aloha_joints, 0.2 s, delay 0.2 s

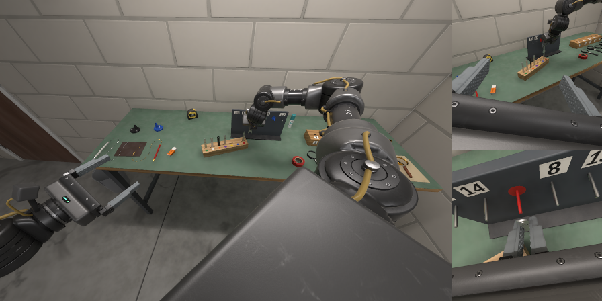R joints 82 72 -97 101 -62 -42 -22, 533 -601 113, 45 -45 -78, -71 -71 0, 11. L joints 34 23 -19 129 -62 -12 -125, 470 17 304, 29 -95 -12, -92 -25 -29, 110. Torso joints 767. Camera 110 -52 642, 51 -44 -74, -65 -76 0
[0.597, 0.407, -0.340, 2.246, -1.077, -0.204, -2.186, 1.00, 1.430, 1.249, -1.691, 1.760, -1.086, -0.739, -0.388, 0.10, 0.767]

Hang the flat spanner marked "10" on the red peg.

[0.597, 0.407, -0.340, 2.245, -1.077, -0.204, -2.186, 1.00, 1.425, 1.238, -1.689, 1.713, -1.059, -0.724, -0.424, 0.00, 0.767]
